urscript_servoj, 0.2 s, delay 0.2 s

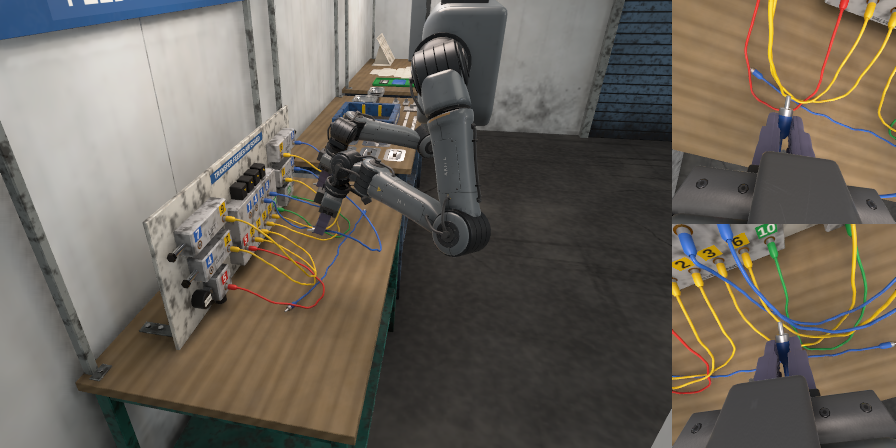R joints -1 9 -23 117 -55 -95 88, 401 -106 235, 38 -7 -92, -16 -99 1, 14. L joints -19 29 -29 134 18 -86 28, 329 196 238, 37 3 -93, 11 -99 1, 14. Torso joints 688. Base. Camera 32 1247 871, 20 -85 -49, -97 -22 -2
servoj([-0.0181, 0.1635, -0.4017, 2.0353, -0.9638, -1.6663, 1.5366]) # right
rq_move(216) # right
servoj([-0.3395, 0.5069, -0.5063, 2.3326, 0.3157, -1.5016, 0.4880]) # left
rq_move(216) # left
set_torso([0.688])
set_base([0.000, 0.000, 0.0000])

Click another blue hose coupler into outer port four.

servoj([0.1538, 0.1088, -0.5266, 1.8479, -0.9710, -1.6174, 1.5305]) # right
rq_move(254) # right
servoj([-0.4132, -0.0188, -0.0152, 2.2753, 0.3460, -1.4732, -0.3245]) # left
rq_move(255) # left
set_base([0.000, 0.000, -0.0002])
